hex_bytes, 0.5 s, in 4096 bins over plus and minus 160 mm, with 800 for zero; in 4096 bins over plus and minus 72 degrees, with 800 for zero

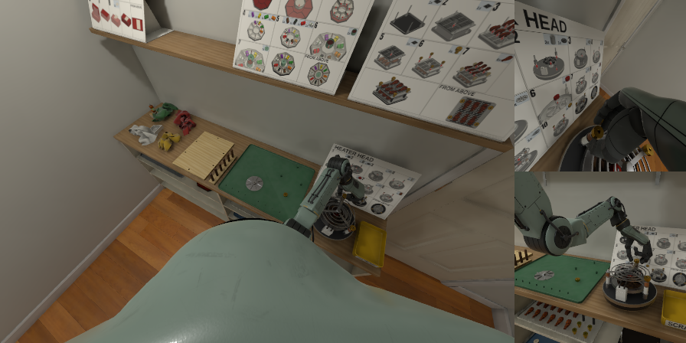R 453 797 392, 0 100 1, 94 1 -33, 31, tips 20 31 148, 31 81 150, 8 81 150, -13 48 80. Base. Camera 1807, 0 83 56, 100 0 0

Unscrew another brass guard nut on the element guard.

7FE800800803802C32BB3800800800800800800800800800800800800800800800
